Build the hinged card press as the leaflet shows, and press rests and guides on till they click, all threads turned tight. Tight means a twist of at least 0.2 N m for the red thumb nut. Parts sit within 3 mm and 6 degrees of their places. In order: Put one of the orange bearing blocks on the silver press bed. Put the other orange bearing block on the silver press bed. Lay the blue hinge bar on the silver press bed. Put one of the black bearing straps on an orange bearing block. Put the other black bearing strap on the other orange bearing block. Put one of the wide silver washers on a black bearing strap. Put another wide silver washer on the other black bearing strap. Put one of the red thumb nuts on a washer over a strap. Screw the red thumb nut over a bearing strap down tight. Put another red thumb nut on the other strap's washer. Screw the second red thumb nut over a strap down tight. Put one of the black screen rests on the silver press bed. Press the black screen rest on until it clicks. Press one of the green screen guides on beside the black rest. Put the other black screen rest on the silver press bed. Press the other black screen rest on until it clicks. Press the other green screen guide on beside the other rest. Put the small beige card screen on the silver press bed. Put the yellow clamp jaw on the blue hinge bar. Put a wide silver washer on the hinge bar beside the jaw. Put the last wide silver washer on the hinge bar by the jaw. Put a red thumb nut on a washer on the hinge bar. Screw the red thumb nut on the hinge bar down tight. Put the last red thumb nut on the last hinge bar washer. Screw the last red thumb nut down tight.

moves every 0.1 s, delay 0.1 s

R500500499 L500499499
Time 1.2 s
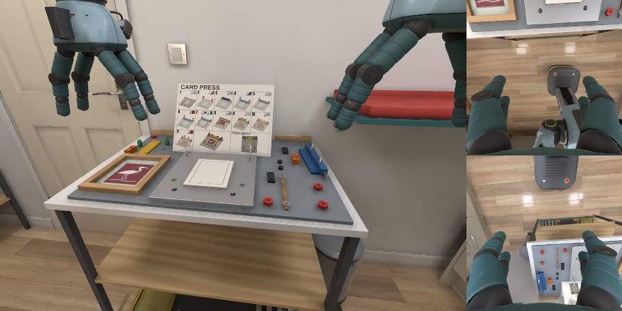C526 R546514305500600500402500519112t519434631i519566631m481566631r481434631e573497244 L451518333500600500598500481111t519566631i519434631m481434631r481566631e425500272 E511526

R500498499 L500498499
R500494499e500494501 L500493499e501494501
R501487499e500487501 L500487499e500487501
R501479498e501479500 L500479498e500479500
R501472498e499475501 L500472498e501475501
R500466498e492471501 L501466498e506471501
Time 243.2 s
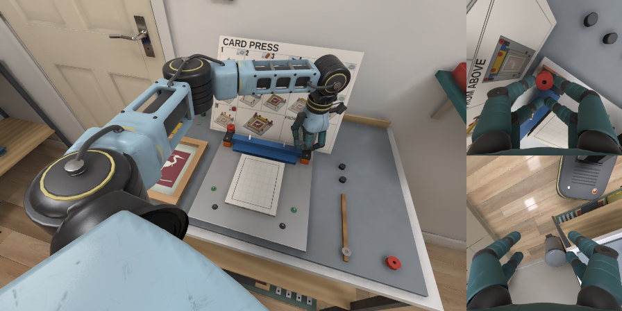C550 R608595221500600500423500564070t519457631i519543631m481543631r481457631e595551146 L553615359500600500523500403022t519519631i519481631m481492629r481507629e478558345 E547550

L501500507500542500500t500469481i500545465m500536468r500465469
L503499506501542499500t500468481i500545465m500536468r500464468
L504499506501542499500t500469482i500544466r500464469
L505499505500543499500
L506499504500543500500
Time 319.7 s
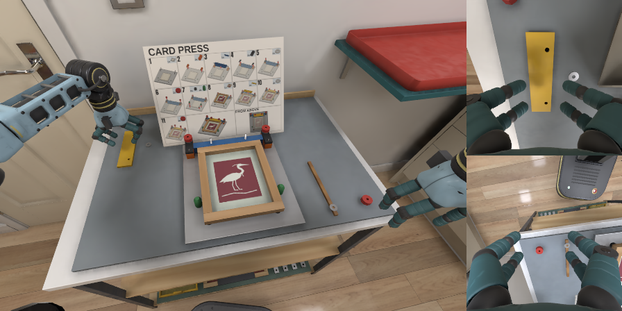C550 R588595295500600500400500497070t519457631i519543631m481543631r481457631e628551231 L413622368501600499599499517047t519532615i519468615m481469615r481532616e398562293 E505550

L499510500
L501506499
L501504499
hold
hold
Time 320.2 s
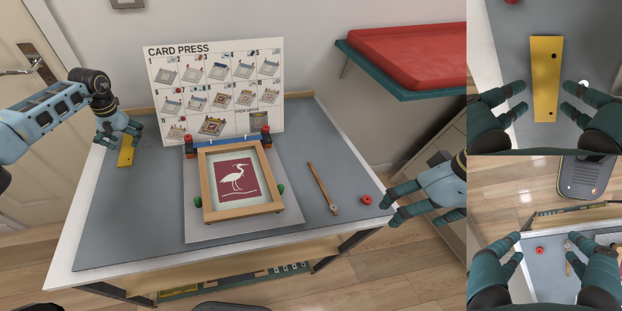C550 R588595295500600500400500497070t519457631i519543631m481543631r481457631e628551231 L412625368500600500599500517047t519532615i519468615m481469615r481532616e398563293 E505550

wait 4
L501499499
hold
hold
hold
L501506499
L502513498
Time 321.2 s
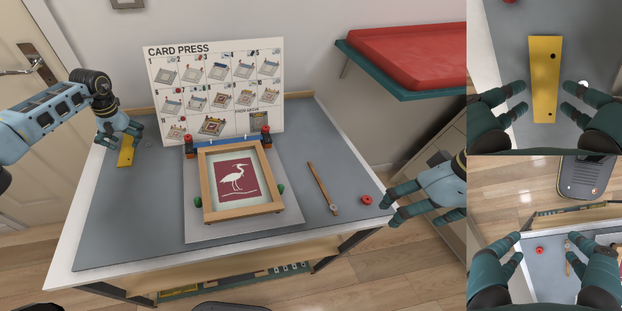C550 R588595295500600500400500497070t519457631i519543631m481543631r481457631e628551231 L412626368500600500599500517047t519532615i519468615m481469615r481532616e398563293 E505550

L502516498
L501515498
L500510498
hold
hold
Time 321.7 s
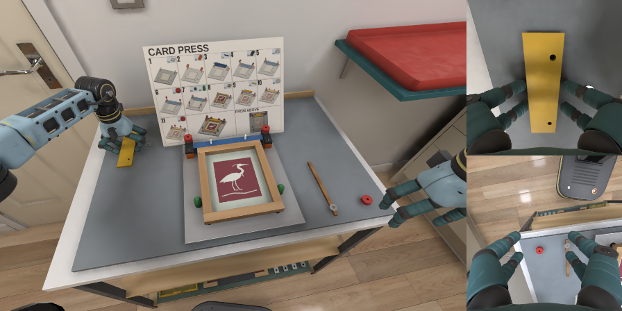C550 R588595295500600500400500497070t519457631i519543631m481543631r481457631e628551231 L413631368500600500599500517047t519532615i519468615m481469615r481532615e399565293 E505550

hold
Lt500495495i500505495m500505495r500495495
Lt500490494i500510494m500510494r500490494
L500501499t500491495
Lt500496499i500507498m500507498r500493498
Lt500487494i500521489m500520489r500479489
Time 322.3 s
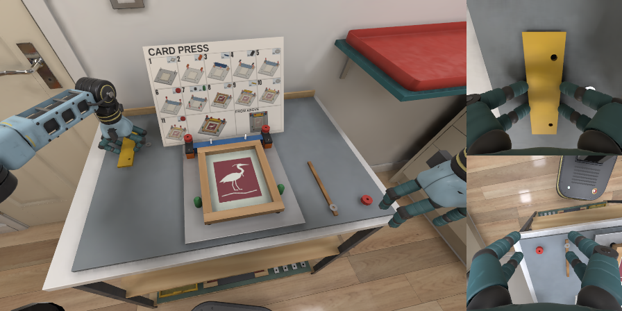C550 R588595295500600500400500497070t519457631i519543631m481543631r481457631e628551231 L413631368500600500599500517038t519527611i519472612m481472612r481528612e399565293 E505550

Lt500479486i500531476m500531477r500469477
Li500530476m500529477r500471477
Lt500481483i500527473m500527473r500473473
hold
Lt500480482i500528472m500528472r500472472
Li500528471
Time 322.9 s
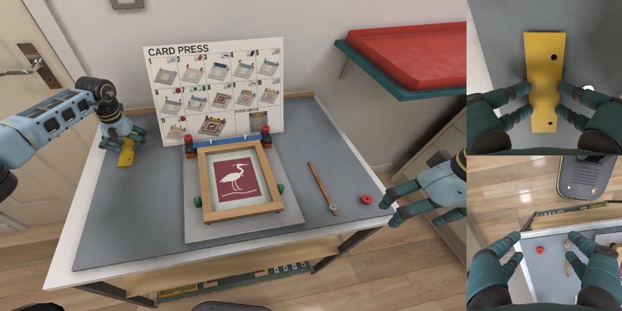C550 R588595295500600500400500497070t519457631i519543631m481543631r481457631e628551231 L413631368500600500599500517030t519523610i519477610m481477610r481523610e399565294 E505550

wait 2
L499496499
L501489499500499500500
L507480496501496500500m500528471r500472471
L517473493501491500500
L533471486501482500500
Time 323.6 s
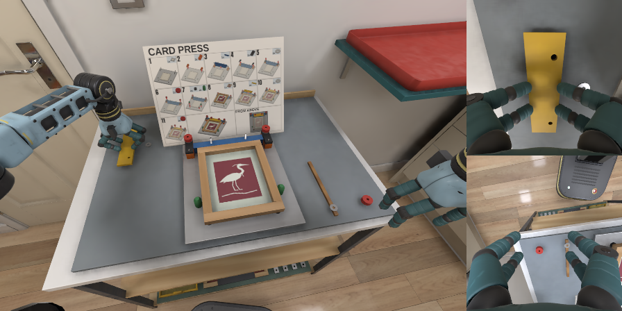C550 R588595295500600500400500497070t519457631i519543631m481543631r481457631e628551230 L414627367500600500598500519030t519523609i519477610m481477610r481523610e399564293 E505550

L548473481500474500500
L558478478500469500500
L563482476500466499500
L566485476499464499500
L567486478499464499500e515499512
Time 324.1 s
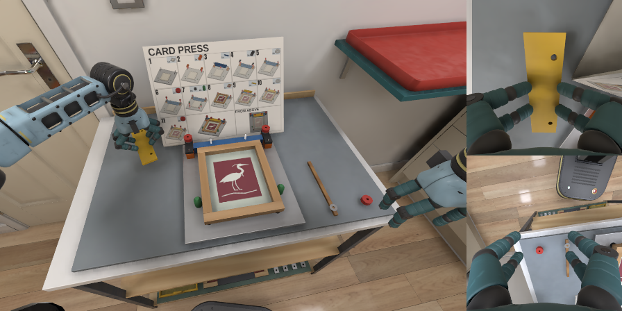C550 R588595295500600500400500497070t519457631i519543631m481543631r481457631e628551231 L433618360500600501585500553030t519523609i519477610m481477610r481523610e397562292 E505550

L568486481499463499500e522499517
L569486484500463500500e529499521
L570486489500463500500e535499523
L570486493500463500500
L569486498500463499500
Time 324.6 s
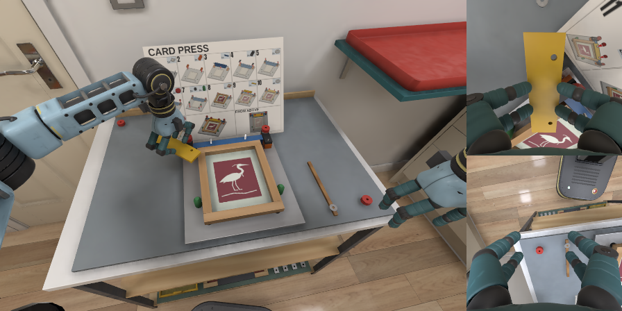C550 R588595295500600500400500497070t519457631i519543631m481543631r481457631e628551231 L463613354499600500545500590030t519523609i519477610m481477610r481523610e409562300 E505550

L569486502500464499500
L569486505500464499500
L567488507500465499500
L559492506501469499500
L548497505501475500500
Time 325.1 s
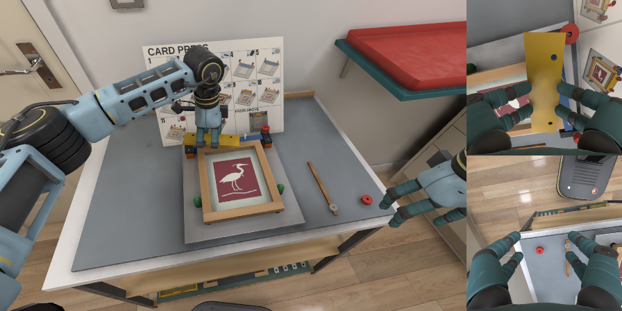C550 R588595295500600500400500497070t519457631i519543631m481543631r481457631e628551231 L487608356500600500502500600030t519523609i519477610m481477610r481523610e426560307 E505550

L532503503501483500500
L517508501
L506508500
L501507500
L499505499
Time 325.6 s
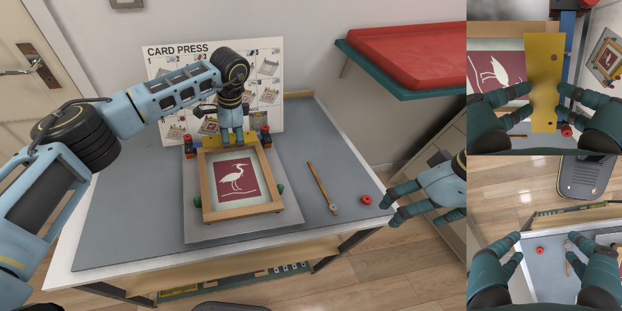C550 R587595295500600500400500497070t519457631i519543631m481543631r481457631e628551231 L498610357499600500483500599030t519523609i519477610m481477610r481523610e438560309 E505550

L499503499
L499502499
hold
hold
hold
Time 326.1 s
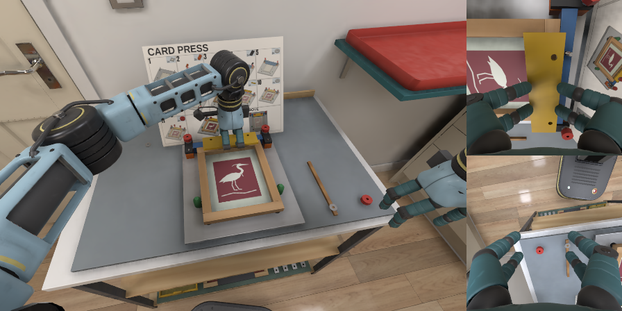C550 R587595295500600500400500497070t519457631i519543631m481543631r481457631e628551231 L498612357500600500483500599030t519523609i519477610m481477610r481523610e438561309 E505550

hold
hold
hold
L498499499
Lt500480483m500528469
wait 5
L498498505499500499500
L496498511
L496498514499500499500
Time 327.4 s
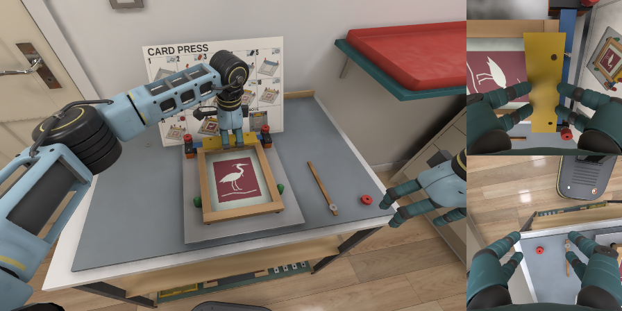C550 R587595295500600500400500497070t519457631i519543631m481543631r481457631e628551231 L497611359500600500483500599030t519523609i519477610m481477610r481523610e439561309 E505550

L496499513499500499500
L497499509
L497499506
L498499504
hold
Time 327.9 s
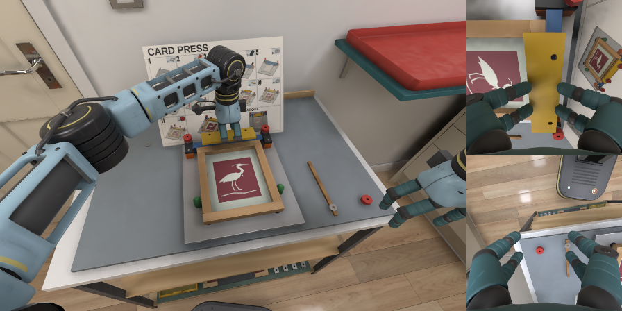C550 R587595295500600500400500497070t519457631i519543631m481543631r481457631e628551231 L497611363501600498483502599030t519523609i519477610m481477610r481523610e442560309 E505550

L499500501
hold
hold
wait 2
L499501499
L499503499
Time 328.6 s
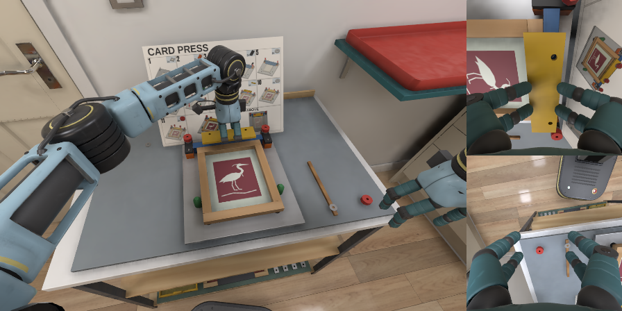C550 R587595295500600500400500497070t519457631i519543631m481543631r481457631e628551231 L497612364501600499483502599030t519523609i519477610m481477610r481523610e442560309 E505550

L499506498
L499507498
L498507498
L498507499
L499507499
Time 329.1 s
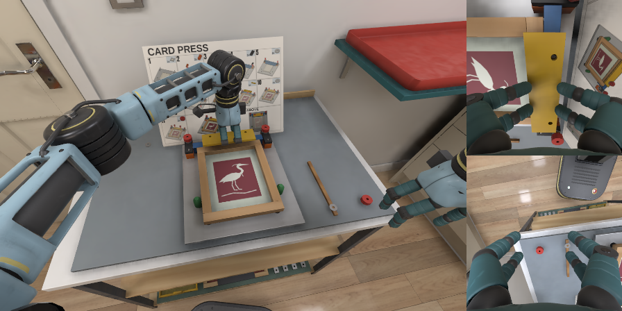C550 R587595295500600500400500497070t519457631i519543631m481543631r481457631e628551231 L497615363501600499483502599030t519523609i519477610m481477610r481523610e442561309 E505550

L499507499
L499506499
L499506499
L499506499
L499507499
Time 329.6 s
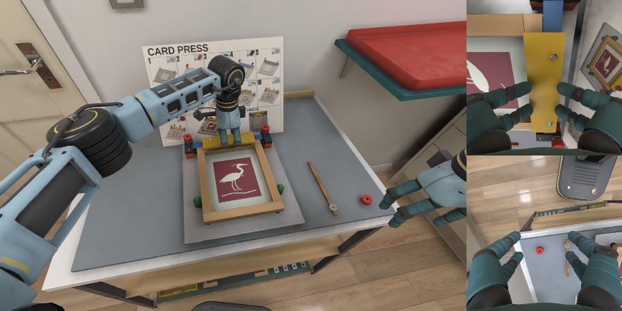C550 R587595295500600500400500497070t519457631i519543631m481543631r481457631e628551231 L497617364501600499483502599030t519523609i519477610m481477610r481523610e443562309 E505550

L499506499
hold
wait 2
L499500498t500484489i500524479m500524478r500476480
Lt500494497i500510495m500510495r500490495
Lt500501500i500499500m500499500r500501500
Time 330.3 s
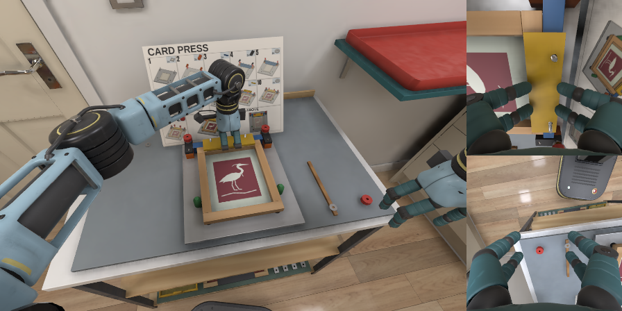C550 R587595295500600500400500497070t519457631i519543631m481543631r481457631e628551231 L497619364501600499483501599030t519523609i519477610m481477610r481523610e443563309 E505550

Lt500503500i500497500m500497500r500503500
Lt500504502i500496502m500496502r500504502
Li500495502m500496502r500505502
Lt500503502m500498501
hold
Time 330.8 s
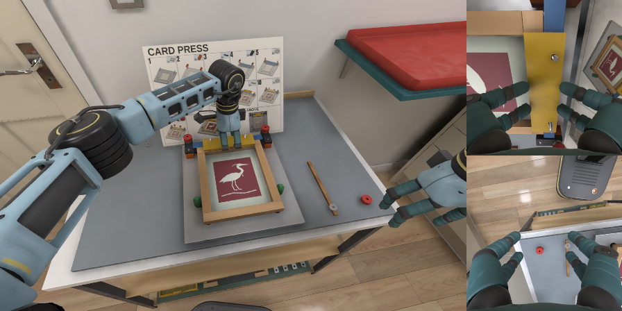C550 R587595295500600500400500497070t519457631i519543631m481543631r481457631e628551231 L497619363501600499483501599038t519527611i519473612m481473612r481527611e443563309 E505550

Li500500499
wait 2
L498491499500501500500r500501500
L494483499500504500500
L480476500500515500500t500501500r500500499
L464475500500529500500t500500499
L447480502501544499500
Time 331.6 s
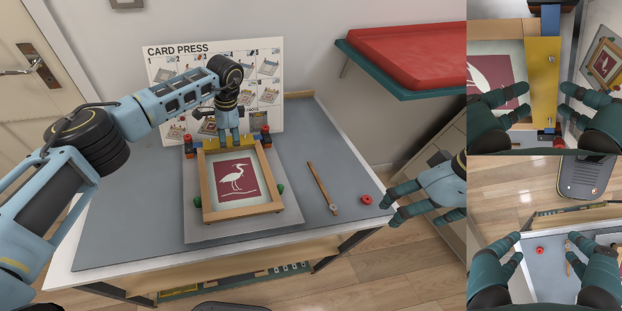C550 R587595295500600500400500497070t519457631i519543631m481543631r481457631e628551231 L495616363501600499488502599038t519527612i519473611m481473612r481527612e441562309 E505550

L435487502501554499500
L428493502500559499500
L426497503500561500500
L426499503500562500500
L426500503501563500500
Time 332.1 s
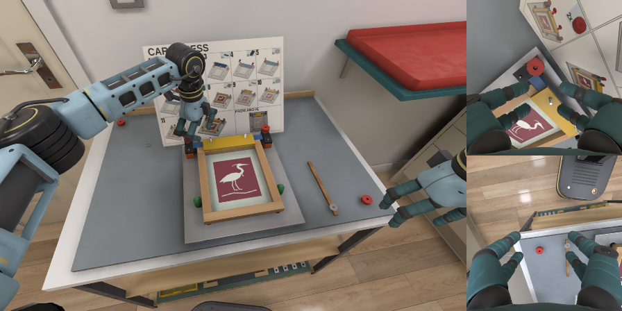C550 R588595295500600500400500497070t519457631i519543631m481543631r481457631e628551231 L471610365501600499553500585037t519527611i519473611m481473612r481527611e422559306 E505550

L425500502501563500500
L425500503501563500500
L426499503501563501500
L429501504501561501500
L441509504501550501500
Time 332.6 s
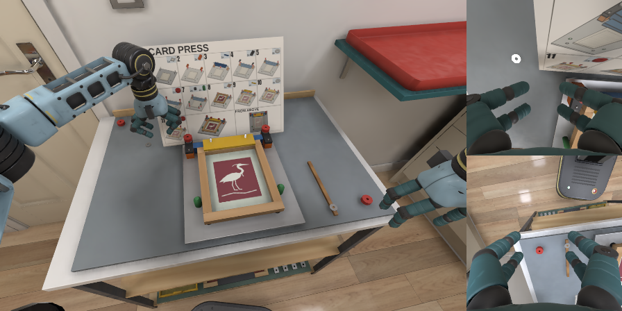C550 R588595295500600500400500497070t519457631i519543631m481543631r481457631e628551231 L442611366501600500599499516037t519527611i519473611m481473612r481527611e406558299 E505550

L457518504500537500500
L475522502500522500500
L487521501
L495515500
L498510499
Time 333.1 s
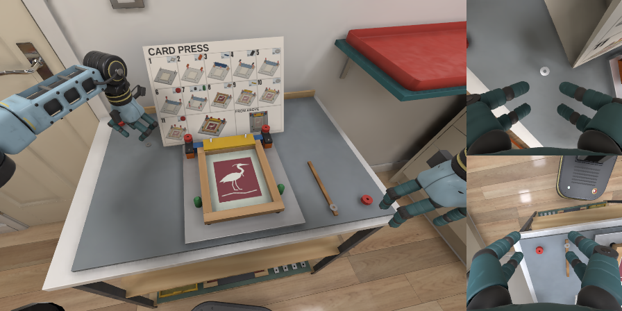C550 R588595295500600500400500497070t519457631i519543631m481543631r481457631e628551231 L426617368501600500594499466037t519527611i519473611m481473612r481527611e401560295 E505550

L500506499
L500504499
hold
hold
L500500499500501500500
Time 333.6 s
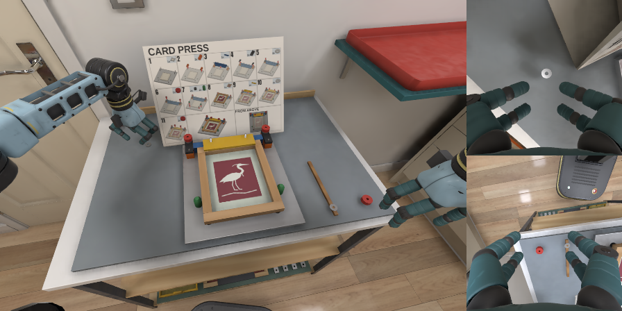C550 R588595295500600500400500497070t519457631i519543631m481543631r481457631e628551231 L426620368501600500594499466037t519527611i519473611m481473612r481527611e401561295 E505550

hold
hold
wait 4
L501499499
hold
hold
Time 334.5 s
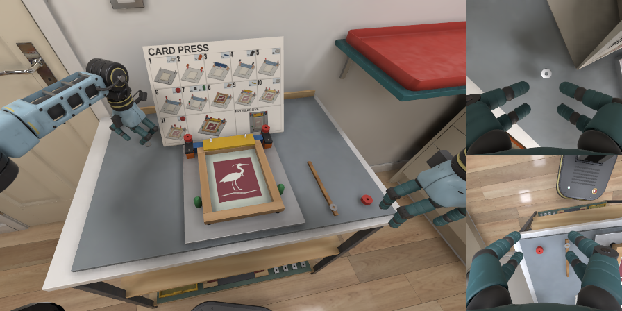C550 R588595295500600500400500497070t519457631i519543631m481543631r481457631e628551231 L426620368501600500594499465037t519527611i519473611m481473612r481527611e401561296 E505550

hold
hold
L501508497t500497498i500503498m500503498r500497498
L503517496
L503526495t500497499m500503498
L502530497t500498499i500503499m500502499r500497499
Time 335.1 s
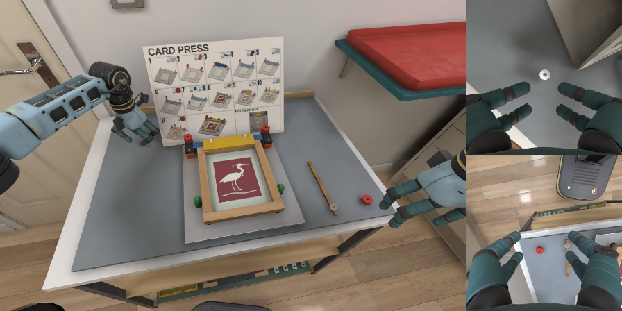C550 R588595295500600500400500497070t519457631i519543631m481543631r481457631e628551231 L427624368501600500594499465032t519524609i519476609m481475610r481524609e401562295 E505550

L500528498t500494497i500509496m500509496r500491496
L500523499t500499500i500501500m500501500r500499500
L500515499t500501501
Lm500497501
Lr500502501
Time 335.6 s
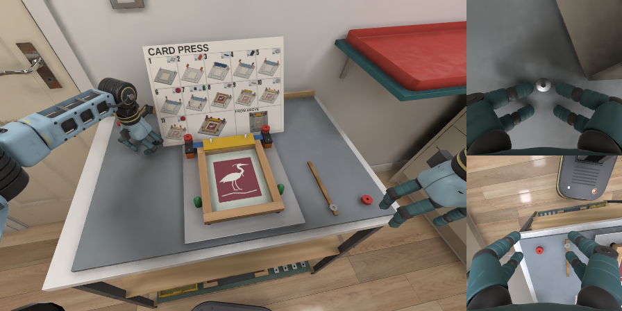C550 R588595295500600500400500497070t519457631i519543631m481543631r481457631e628551231 L427632367500600500594499465027t519522609i519478608m481478609r481522609e402565296 E505550

Li500498501
Lt500502501
Li500498501r500502501
Lt500496501i500504501m500504501r500496501
L499501499
L499500499t500495500i500505500m500505500r500495500
Lt500495500i500505500m500505500r500495500
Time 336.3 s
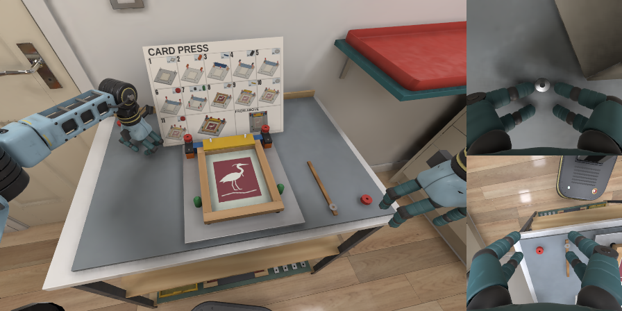C550 R588595295500600500400500497070t519457631i519543631m481543631r481457631e628551231 L427632368501600500594499465022t519519609i519481609m481480609r481519609e402565296 E505550

Lt500495500i500505500m500505500r500495500
Lt500495500i500505500m500505500r500495500
Lt500495500i500505500m500505500r500495500
Lt500495500i500505500m500505500r500495500
Lt500495500i500505500m500505500r500495500
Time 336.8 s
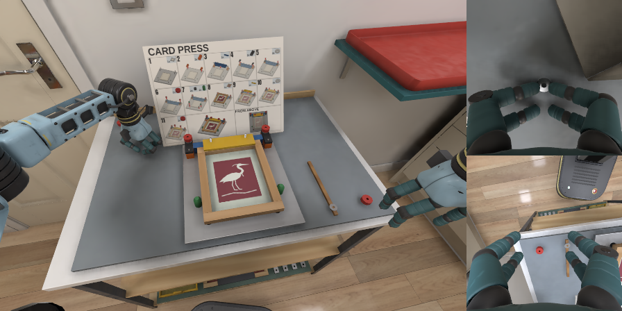C550 R588595295500600500400500497070t519457631i519543631m481543631r481457631e628551231 L427632367501600500594499465009t519512609i519487609m481487609r481512609e402565296 E505550

L499500499t500500499i500500499m500505500r500495500
Lt500500499i500500499m500505500r500495500
L499500499m500505500r500495500
Lt500497499i500503499m500501499r500499499
Lt500496498i500505497m500502497r500498497
